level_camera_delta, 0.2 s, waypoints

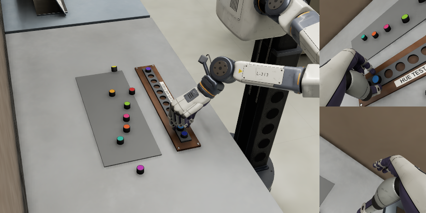R -223 551 1284, 0 100 0, -94 0 -33, 96, tips 15 -12 123, 21 106 124, 4 106 125, -13 107 122, -28 104 102. L 107 855 959, -3 100 -1, 94 3 33, 16, tips 15 -25 124, 15 -66 126, 7 -45 63, -10 -43 56, -22 -41 52. Camera 887, 3 63 77, 100 -5 0

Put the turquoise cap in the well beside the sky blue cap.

R500500500 L496479499500500499519t500512500i500486500m500501507r500502506l500502504
